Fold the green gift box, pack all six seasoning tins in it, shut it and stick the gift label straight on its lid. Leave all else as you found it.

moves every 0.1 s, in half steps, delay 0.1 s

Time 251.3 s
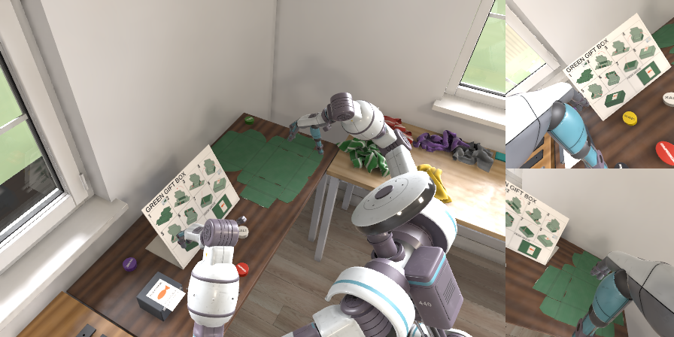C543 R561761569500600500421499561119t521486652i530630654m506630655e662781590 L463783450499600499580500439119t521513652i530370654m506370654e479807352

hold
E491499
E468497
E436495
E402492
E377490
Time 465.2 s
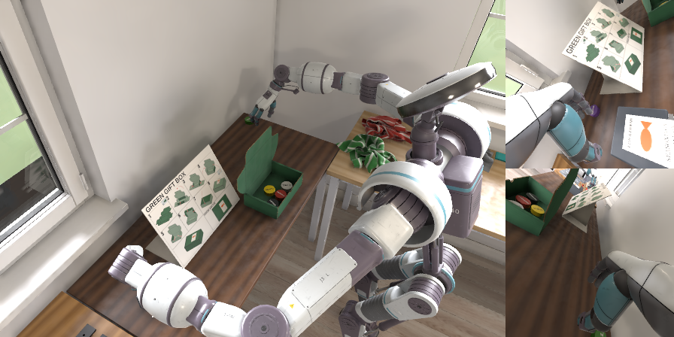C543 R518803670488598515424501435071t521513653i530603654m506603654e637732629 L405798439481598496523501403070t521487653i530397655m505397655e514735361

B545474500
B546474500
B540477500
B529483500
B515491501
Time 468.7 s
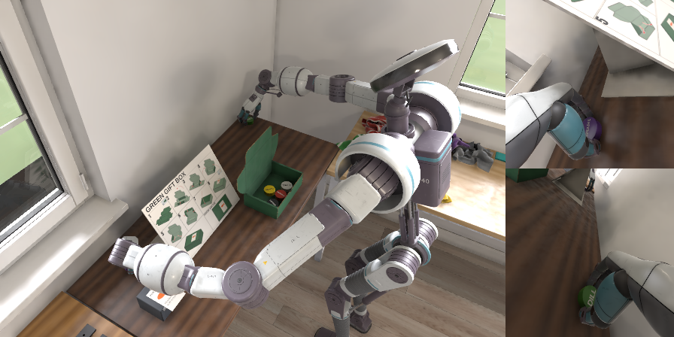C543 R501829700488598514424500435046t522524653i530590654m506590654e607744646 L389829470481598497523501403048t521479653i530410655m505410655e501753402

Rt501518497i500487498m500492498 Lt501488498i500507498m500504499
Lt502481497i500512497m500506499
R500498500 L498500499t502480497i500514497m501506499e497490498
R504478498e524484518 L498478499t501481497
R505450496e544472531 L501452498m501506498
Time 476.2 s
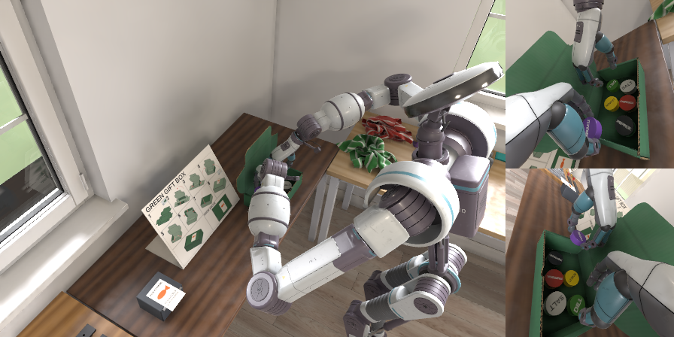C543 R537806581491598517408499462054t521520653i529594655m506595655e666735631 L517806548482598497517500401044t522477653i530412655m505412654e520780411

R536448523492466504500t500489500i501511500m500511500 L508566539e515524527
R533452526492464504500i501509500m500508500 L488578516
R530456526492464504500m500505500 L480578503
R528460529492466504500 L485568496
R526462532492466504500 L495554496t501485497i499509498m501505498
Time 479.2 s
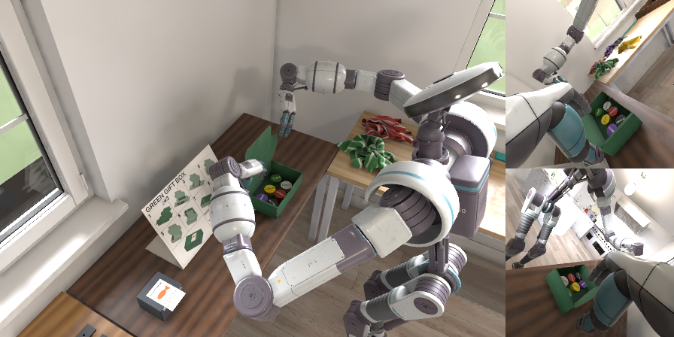C543 R540781620476594474503474403080t521508653i530608655m506608655e654730630 L502782531502595530428522435080t521493653i530392655m506392654e510760398

L437500497507534498500e482496549
Re499492502 L440502499506532499500e482496552
L450502499504526498500
L470500500501516498500
hold
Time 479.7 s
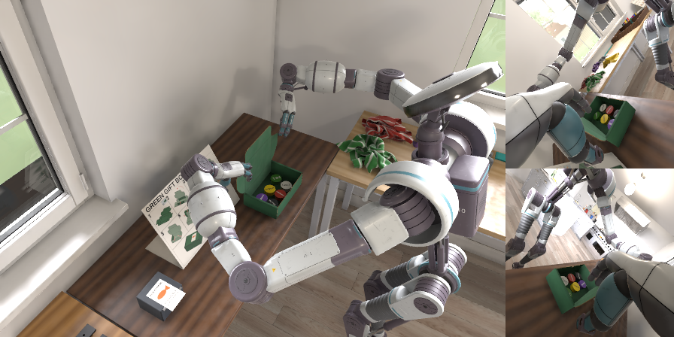C543 R540781620476594474503474403080t521508653i530608655m506608655e654729631 L489782531512593534414527456080t521493653i530392655m506392654e507759408

L499502502499500502500
hold
hold
hold
R499502502 L497500500
hold
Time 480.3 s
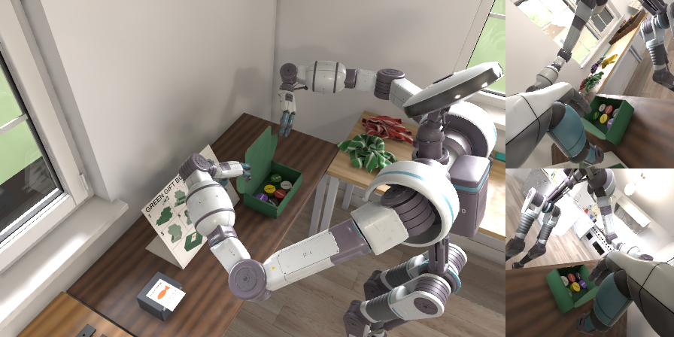C543 R540781620476594474503474403080t521508653i530608655m506608655e654729631 L489782531512594533414526457080t521493653i530392655m506392654e506759409

hold
hold
R487502477 L513504520
R475506458 L525506542
R466510443 L534508557
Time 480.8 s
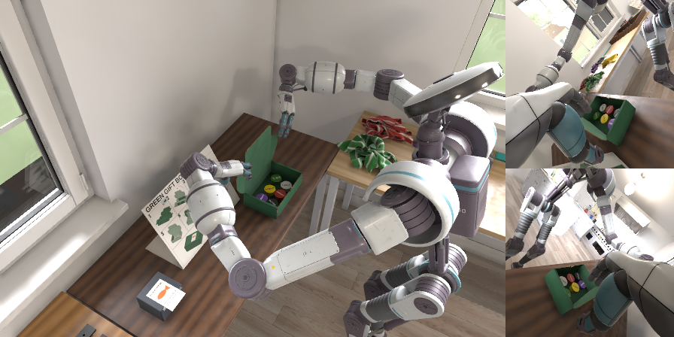C543 R538782615477594474503474403080t521508653i530608655m506608655e652730630 L491783535512594533414526456080t521493653i530392655m506392654e506760413

R464508442e479504494 L535508560
R464508439500504500500 L538508559500496500500
R469506446500510500500 L534506551502490501500
R482504461500520500500 L526504532502480501500
R496500479500532500500t500502500i500499500m500498500 L513502513500470500500t500498500i500501500m500502500e506504466
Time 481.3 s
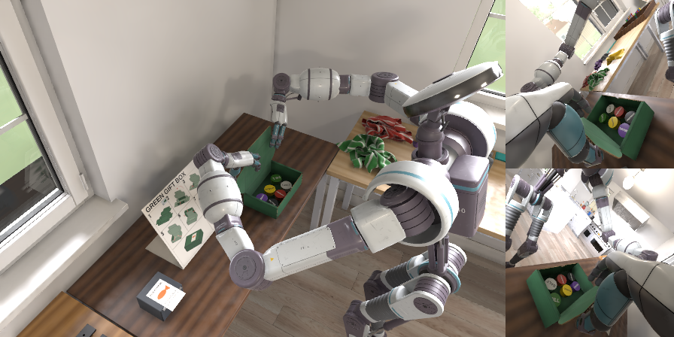C543 R529784602476594475498474403080t521508653i530608655m506608655e648731629 L499785549510594533416526452080t521493653i530392655m506392654e507764421

R509498489500536497500t500505500i500496500m500495500 L511500499498464496500t500495500i500504500m500505500
R515500491499536494500t500505500e557490511 L513500493496464495500t500495500
R513502493498536493500t501505500i500496500m500495500e553486510 L513500493495464494500t500495500i500505500m500505500
R512502491495536494500t501504500i500496500m500495500e551488509 L513502493495464494500t501495500i500505500m500505500
R511504489495536494500t502504500i500496500 L514504495495464494500i500505500
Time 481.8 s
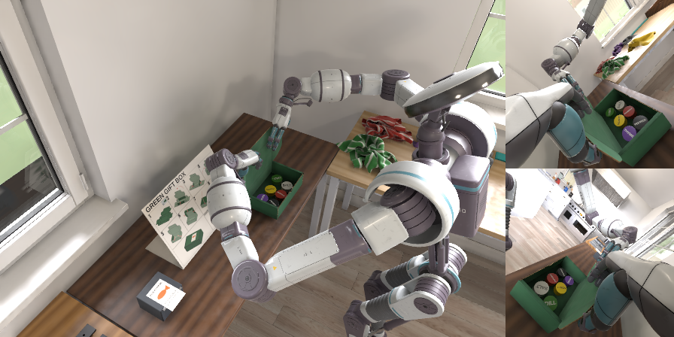C543 R531784599474595483466475409072t519512653i530604655m506605655e660730631 L503785549503595531437526427073t519489653i530397655m506394654e508764412

R510502487498538493500t503499500i500495500m499495500 L516504499495464494500t503501500i500505500m500506500
R508504483498538496500i500495500m499495500 L518504503498462496500i500505500m499505500
R505506481498538499500i500495500m499494500 L518504506500462497500i500505500m499506500
R500506477500540500500i500495500m500494500 L520504510500462500500i500505500m499505500
R495504474500538500500i500495500m500494500e524470506 L522504517500464500500m499505500
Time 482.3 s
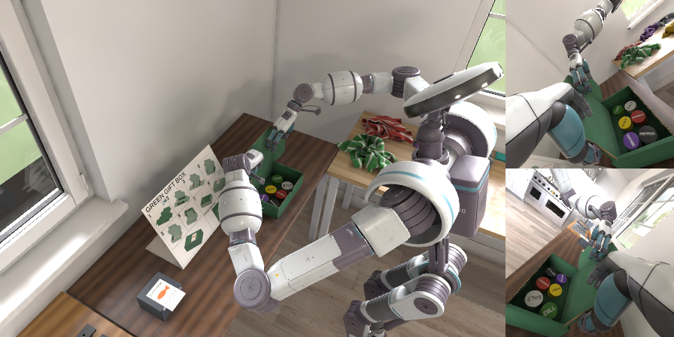C543 R533785594473596490438475426066t518511653i530596655m506598655e671727633 L507785550496596529465526410066t518490653i530405655m506401654e510764404

R489502469500526500500t503504500i500498499m500499499e504474505 L523504526500476500500m500505500
R484502468500512500500t503508500i500497499m499500499e489486501 L521502529500486500500t503497501m500498500
R487502480500506500500i500501500m499503500e490494500 L513504520i500498500
R495496496t502505500i500505500m500505500e500494500 L504498505t502495500i500495500m500494500
R513490513t502502500i500507500m500506500e516496502 L496490482t502494500i500493500m500496500
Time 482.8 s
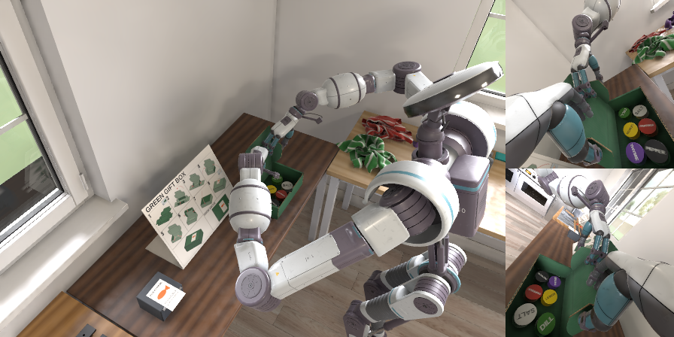C543 R530785588472596494427475437059t520515653i530593654m506594654e672722634 L511786555492596528479525406065t519490653i530407655m506403654e512767407

R526476525t502502500i500505500e533492503 L490476464t502498500i500502500m500501500
R536464533e542486502 L487466455t502494500i500498500m500499500
R539458535498500499500i500498500m500499500e543482500 L485460451500500497500t501498500i500502500m500501500
R535458543495502491500i500495500m500496500e530480500 L479458448495498491500i500503500m500504500
R528460549489506481500e514478501 L470460451489494481500
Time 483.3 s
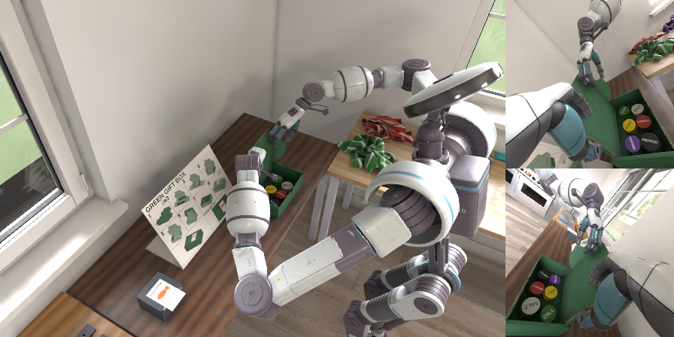C543 R538777596473596494426475437062t521516653i530598654m506599654e680719634 L508778545493596528480526405062t521485653i530404655m506402654e511762398

R518466552486510476500i500495500m500496500e498478503 L459468461486490476500m500505500
R508476549482514474500m500496500e485482503 L458476473484486472500t500494500i500503500m499500500
R497490540481520475500t500508500i500497500m500499500e478488503 L461490485486482472500t501486499i500507499m500502500
R486494535483524479500t500502500i500499500e479488501 L462494496490476474500t501479498i500512498m500504499
R482504527483526482500t500504500m500499500 L469504504492472478500t501481497i500511498m500507499
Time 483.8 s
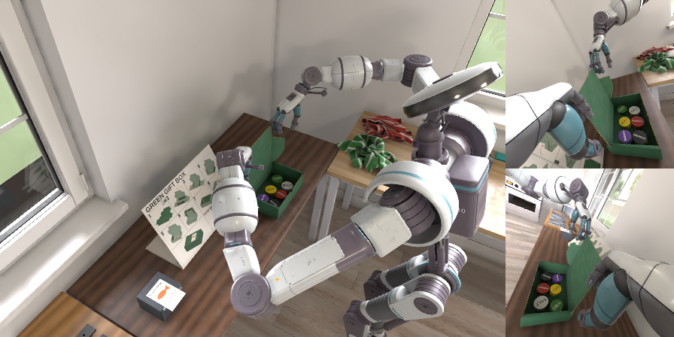C543 R541770607491598481414483451052t522520653i530591654m506594654e680714635 L499771536512598517497517402046t522476653i530412654m506407654e508755395

R478506521485528483500t500502500i500499500m500500501 L471506508493472479500t499504501i500494501m500500501
R477510520487530485500t500509499i500494499m500497500 L471510511495472481500m500497501
R474510520487530487500t500502500i500501500m500499500 L469512514495472481500
R474512518487530487500t500503500i500499500m500498500 L471512515495470481500
R475516516485530486500t500498501i500504501m500500501e480492500 L473514515495470481500i500499500
